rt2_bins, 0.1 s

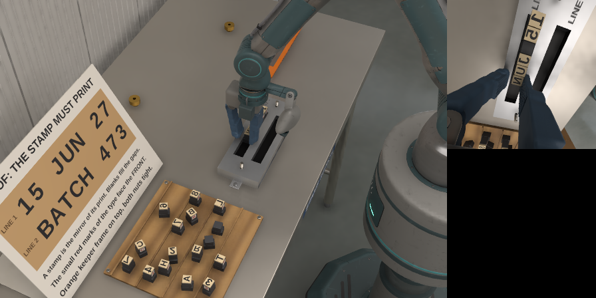R 472 -74 40, -1 1 -100, -95 33 1, 24. Base. Camera 446 913 1129, 6 -65 -76, -100 -10 0

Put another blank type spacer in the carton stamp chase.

0 128 128 129 128 128 128 164 128 128 128
